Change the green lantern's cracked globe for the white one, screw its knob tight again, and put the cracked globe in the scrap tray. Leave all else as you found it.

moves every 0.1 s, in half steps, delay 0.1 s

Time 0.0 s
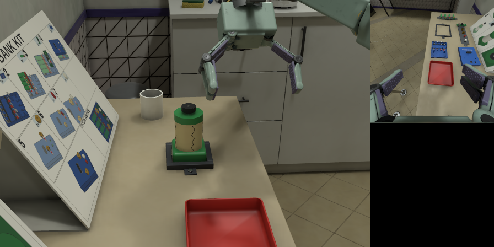C526 R530565404507568427401498489120e567542528

hold
R496500507
R491498518503500499489
R480498535511500502500
R470498550519500503479
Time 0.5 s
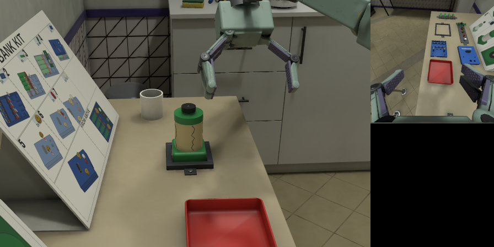C526 R528565408507571430401498489111e568541528

R465498561529500502500
R462498566534500503481
R460498569538500503500e506436480
R458502573538500503477e500446478
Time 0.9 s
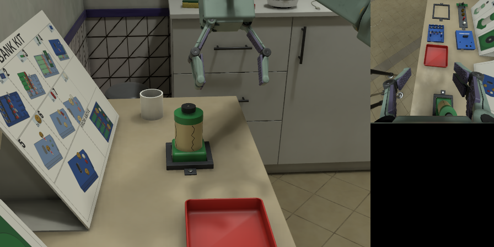C526 R519565424505587451401499489082e569531526

R459504571538500503500e492462478
R460508569538500503480e480484480
R461514568540500504500e477490480
R460522569540500504480e479490481
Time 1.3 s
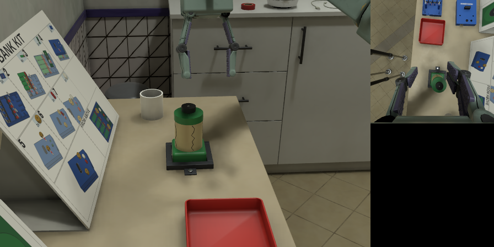C526 R512566437503596472401500488059e566527522

R464532563538500503500e483488482
R470540554536500504493e485486483
R479544536528500504500
R489538521518500502500
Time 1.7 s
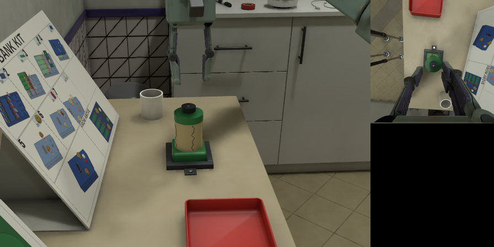C526 R506574448501600496401500488044e563525519

R495530508509500501500
R499518502
R500510500
R500504500
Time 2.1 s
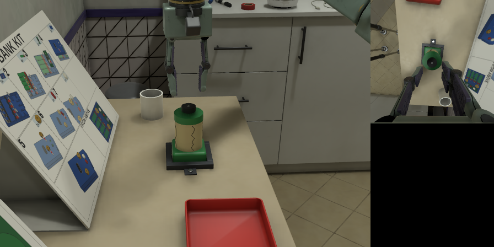C526 R505578449500600500401500488044e562526519

R500502500
hold
hold
R499502497500506500500
R502504494500514500500
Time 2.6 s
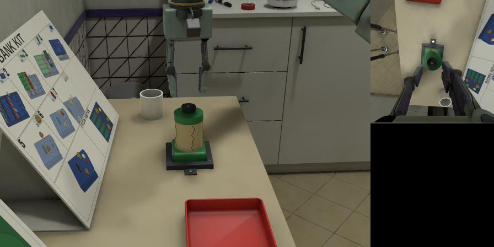C526 R505579449500600500401500489044e562526519

R503508492502524501500e494508498
R503510492502532501497e490520501
R502512494500536500500
R500514496500536500500
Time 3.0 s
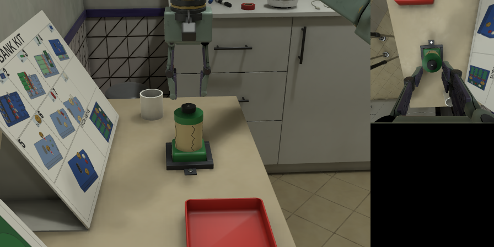C526 R505580447500600501400500507042e561528518

R501524498500526500500
R500532500500514500500
R499530502
R500524500
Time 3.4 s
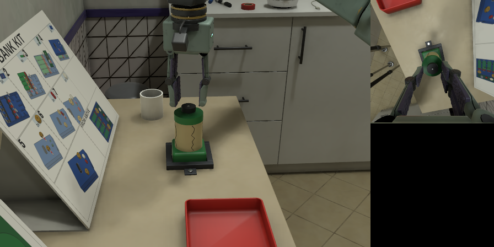C526 R505586447500600501403500523041e560529519

R501514498
hold
hold
R499498502500500500476
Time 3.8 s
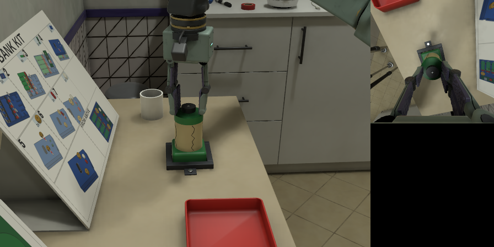C526 R506588447500600500403500523041e560530519

hold
R500500500
hold
hold
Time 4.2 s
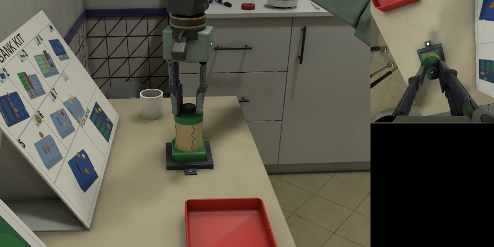C526 R506588447500600500403500523026e560530519

hold
hold
hold
hold
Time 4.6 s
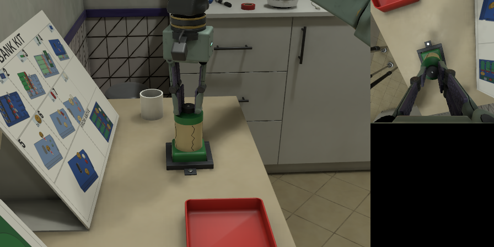C526 R506588447500600500403500523025e560530519

hold
R500500500500454500500
R500500500500410500500e491528506
R500500500498388499500
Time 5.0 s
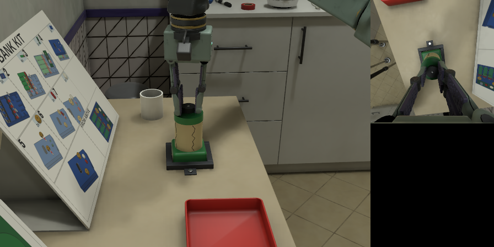C526 R506588447500600501400500492025e559533519

R500500500498388499500e490536505
R500500500500388500500
R500500500500386500500e490530501
R500500500500386500500
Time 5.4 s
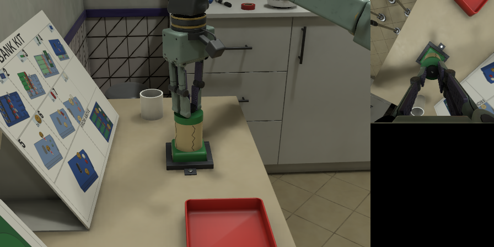C526 R506588447500600500437500422025e557540520

R500500500500388500500e494520501
R500500500500388500500e501492498
R500500500500388500500
R500500500500388500500e497506498
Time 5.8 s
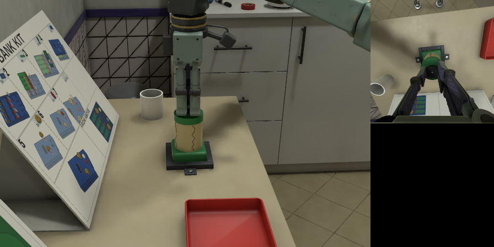C526 R506588447500600500523500403025e556542520

R498500499501388498500e499492497
R500500500500386500500e501494498
R500500500500386500500
R500500500500384500500e500500500
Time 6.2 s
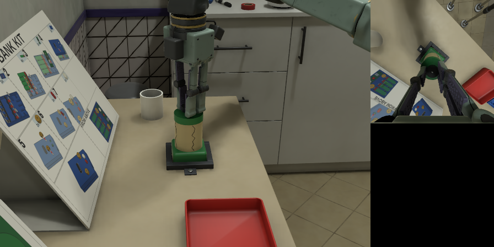C526 R505588447500600500587500450025e556544520

R500500500501388498500e501488498
R501500498500386500500
R500500500500388500500e502498501
R500500500501386498500e501490498
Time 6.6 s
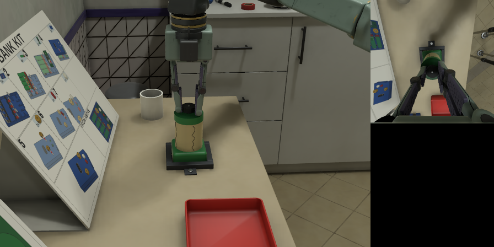C526 R505588447500600500598500519025e556543520

R500500500500386500500e498504499
R500500500500386500500e502498501
R500500500500388500500e501492498
R500500500500386500500e497504498
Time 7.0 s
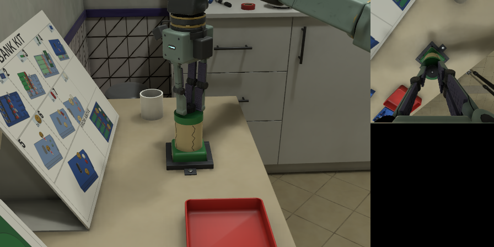C526 R505588447500600500545500589025e556542520

R500500500500388500500e502498501
R500500500500386500500e501492498
R502500501500388500500
R500500500500386500500e491526499
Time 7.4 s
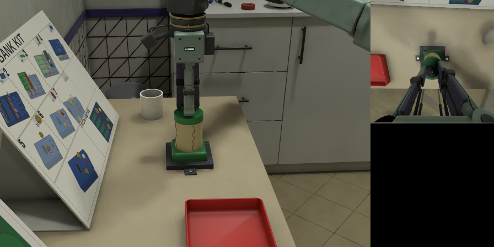C526 R505588447500600500475500597025e556543520

R500500500500394500510
R500500500500432500500
R500500500500470500500
R500500500
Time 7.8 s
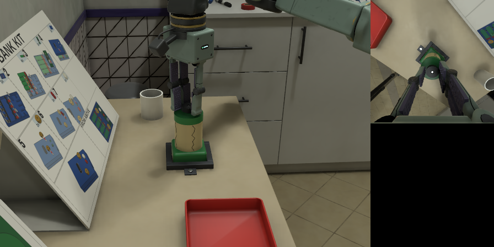C526 R505588447500600500430500571035e555548520

R500500500500510500500e503488499
R500500500500548500500e506482502
R500500500500586500500
R500500500500608500500e509472501
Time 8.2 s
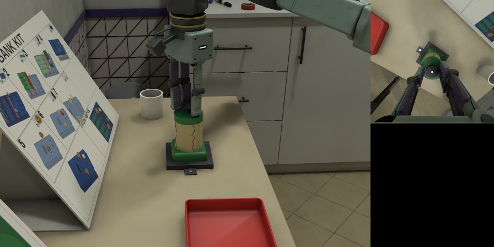C526 R505588447500600500456500590035e555545520

R500500500500612500500
R500500500500614500500e512466500
R500500500500614500500
R500500500500614500500e511466498
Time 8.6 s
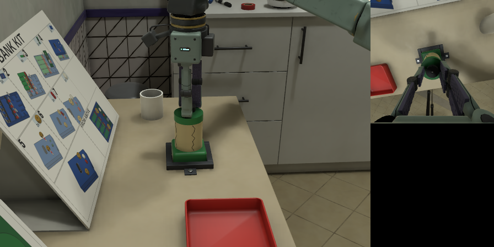C526 R505588447500600500535500594035e557538520

R500500500500614500500e512462496
R500500500500616500500
R500498500500614500500e512462493
R500500500500616500500e504486498
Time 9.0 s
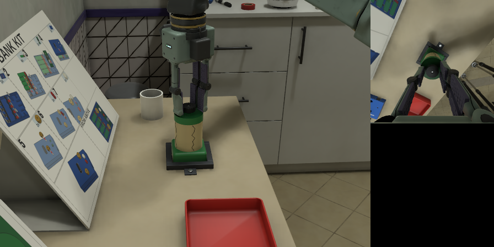C526 R505588447500600500593500537035e560531519

R500500500500614500500
R500500500500614500500e499506502
R500500500500612500500
R500500500500612500500e501496498
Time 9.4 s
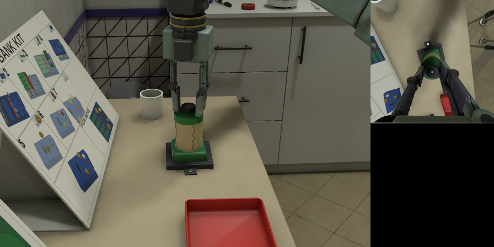C526 R505588447500600500586500448035e560530519

R500500500500614500500e499506502
R500500500500614500500
R500500500500612500500e497506501
R500500500500614500500
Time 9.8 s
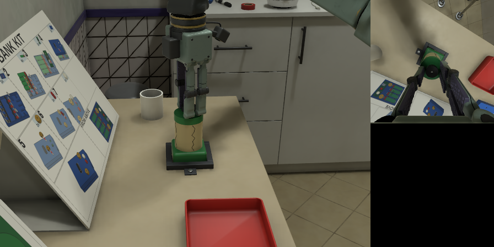C526 R506588447500600500529500404035e560530519

R500500500500612500500e500500500
R500500500500616500500e500500500
R500500500500616500500e500500500
R500500500500612500500e499504502
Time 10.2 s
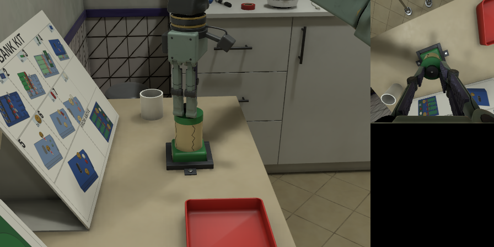C526 R506588447500600500441500419035e560530519

R500500500500612500500
R500500500500614500500e499506502
R500500500500614500500
R500500500500616500500
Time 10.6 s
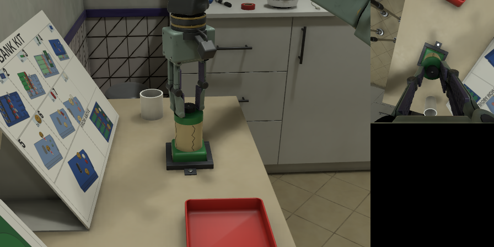C526 R505588447500600500401500488035e560530519

R500500500500606500482
R500500500500566500500
hold
hold
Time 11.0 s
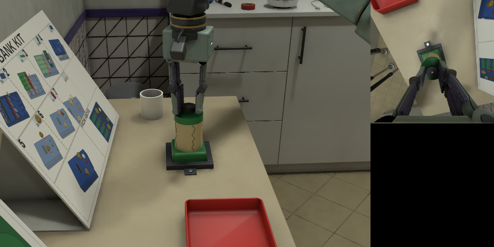C526 R505588447500600500404500527026e561526518

hold
R500500500500454500500
R500500500500408500500e491528506
R500500500500386500500
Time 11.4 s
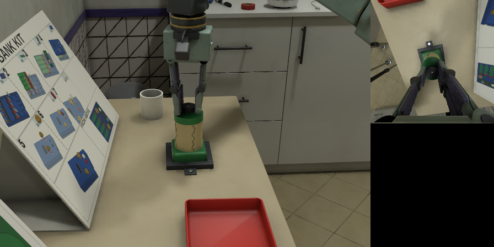C526 R505588447500600500400500496025e560529519

R500500500500386500500
R500500500500388500500e490534505
R500500500500388500500
R500500500500386500500
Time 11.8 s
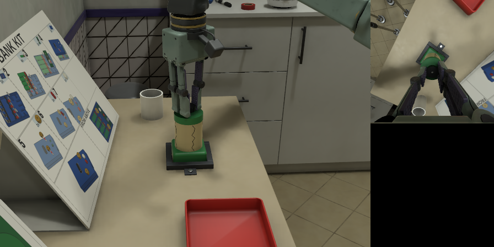C526 R506588447500600500435500424025e558537520

R500500500500388500500e488532500
R500500500500388500500
R500500500500386500500e499508502
R500500500500388500500e501492498
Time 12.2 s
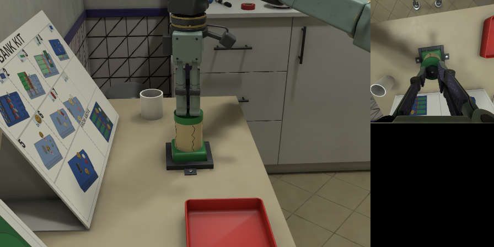C526 R506588447500600500521500402025e556543520

R500500500500388500500e498502499
R498500499500386500500e500500500
R498500499500388500500e501492498
R500500500500384500500
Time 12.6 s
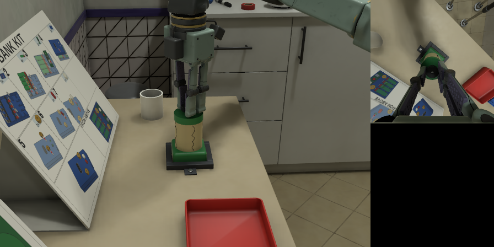C526 R506588447500600500586500448025e556542520

R500500500500384500500e498502499
R500500500500386500500e503490499
R500500500500388500500e500500500
R500500500500388500500e500502500
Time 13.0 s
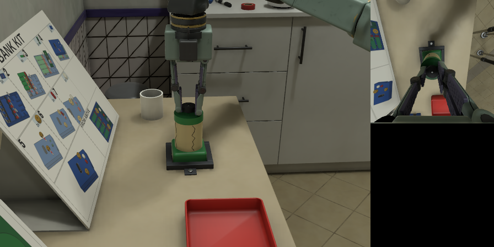C526 R506588447500600500598500518025e556542520

R500500500500386500500e501492498
R500500500500386500500
R500500500500384500500e500500500
R500500500500386500500e503492499
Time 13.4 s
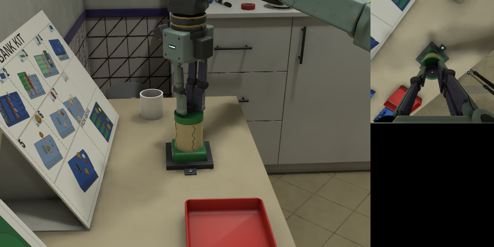C526 R505588447500600500553500585025e556543520

R501500498500388500500e498502499
R501500498500388500500e498502499
R500500500500386500500e501492498
R500500500500386500500
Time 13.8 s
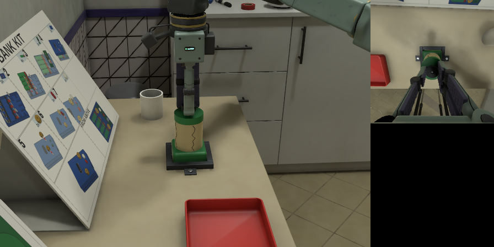C526 R505588447500600500466500594025e556541520

R500500500500394500510e494522501
R500500500500428500500
R500500500500470500500
R500500500500494500500
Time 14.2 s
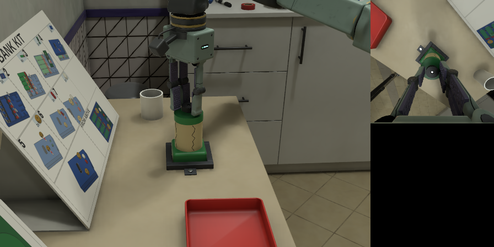C526 R505588447500600500430500571035e555545520

R500500500500510500500
R500500500500548500500e504484500
R500500500500586500500
R502498501500608500500e510468499
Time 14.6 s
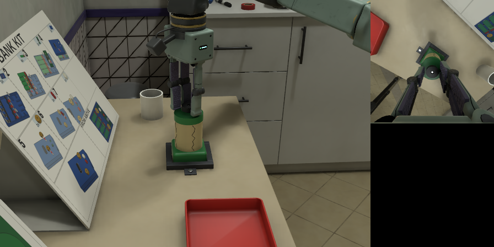C526 R505588447500600500455500589035e556543520

R500500500500614500500
R500500500500616500500e511464498
R500500500500614500500e512460496
R500500500500614500500
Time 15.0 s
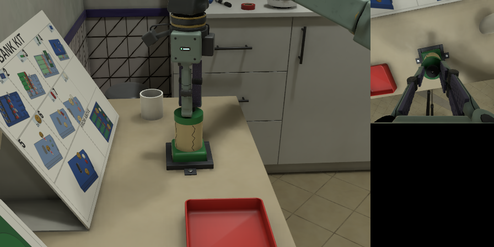C526 R506588447500600501545499589035e558535520

R500500500500612500500e512464496
R500500500500614500500
R500498500500616500500e504492500
R500500500500614500500
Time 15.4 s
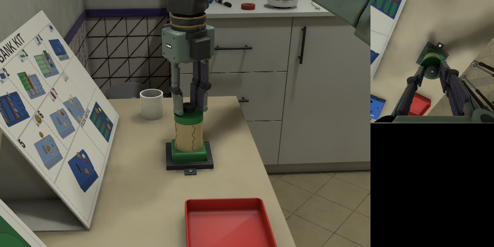C526 R506588447500600500592500538035e560530519

R499500502500616500500e499508502
R500500500500614500500
R500500500500614500500e499504502
R500500500502612501500e500498500
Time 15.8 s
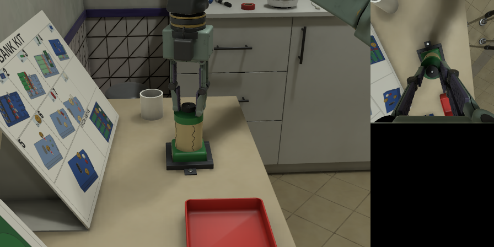C526 R506588447500600500585500448035e560530519

R500500500500612500500e501496498
R500500500500612500500e499504502
R500500500500614500500
R500500500500614500500e499504502
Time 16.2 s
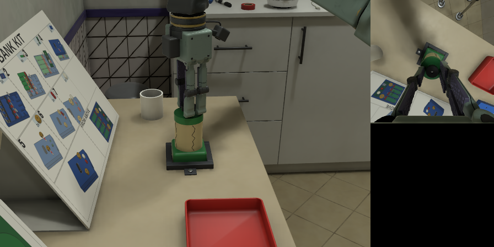C526 R506588447500600500519500402035e560530519

R500500500500614500500
R500500500500612500500e500502500
R500500500502616501500e500502500
R500500500500616500500
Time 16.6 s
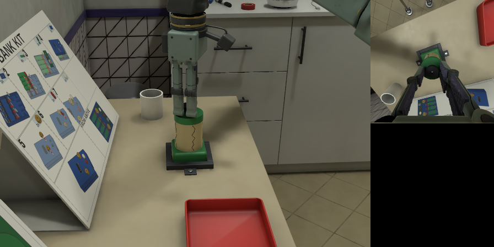C526 R506588447500600500441500419035e560530519

R500500500500614500500e499504502
R500500500500614500500
R500502500500616500500e497506501
R500500500500616500500
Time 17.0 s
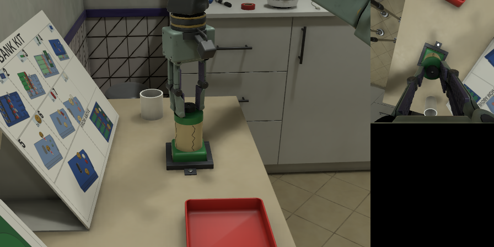C526 R506588447500600500401500488035e560530519

R500500500500608500482
R500498500500566500500
R500500500500522500500
hold
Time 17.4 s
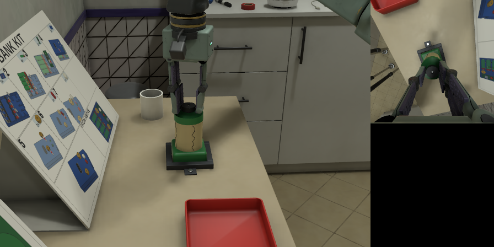C526 R506588447500600500404500527026e561527518

R500500500
hold
hold
hold
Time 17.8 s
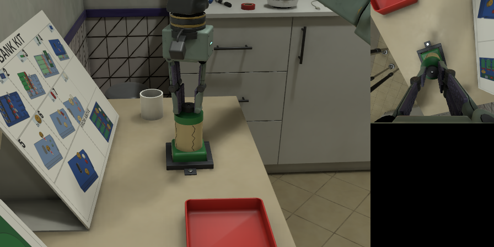C526 R505588447500600500404500527025e561527518

hold
R500500500500454500500
R500500500500408500500
R500500500500386500500
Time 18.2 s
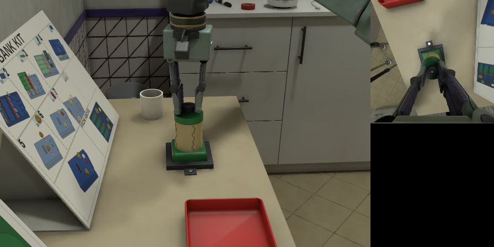C526 R505588447500600500401500486025e560531519

R500500500500386500500e490534505
R500500500500386500500
R500500500500386500500
R500500500500386500500e489534502
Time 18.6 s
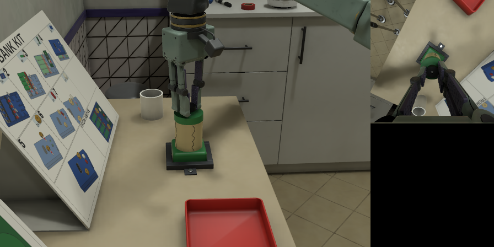C526 R506588447500600500435500424025e557539520

R500500500500386500500
R500500500500386500500e499508502
R500500500500388500500e503492499
R500500500500386500500e500502500
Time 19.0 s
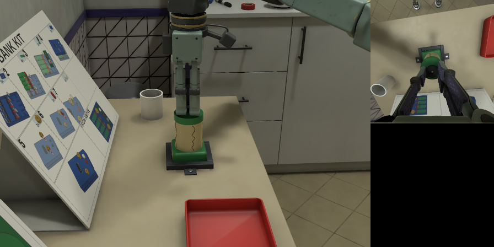C526 R506588447500600500521500402025e556541520

R500500500500386500500e500500500
R500500500500386500500e501494498
R500500500500388500500e498504499
R500500500501386498500e498500499
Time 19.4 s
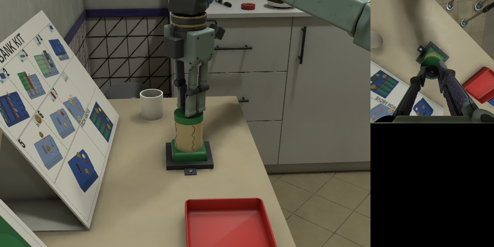C526 R506588447500600500586500449025e556542520

R500500500501386498500e499492497
R500500500500386500500
R500500500500388500500e500502500
R500500500501386498500e501490498
